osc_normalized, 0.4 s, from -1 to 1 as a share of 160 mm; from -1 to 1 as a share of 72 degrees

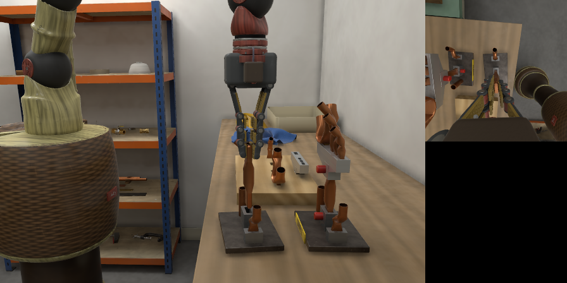R 636 -259 184, 0 -1 -100, -97 -25 1, 9. Camera 691 -920 345, -18 96 -22, 98 18 -2

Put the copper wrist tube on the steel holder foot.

[-0.004, 0.000, -0.039, 0.000, 0.000, 0.000, 1.00]
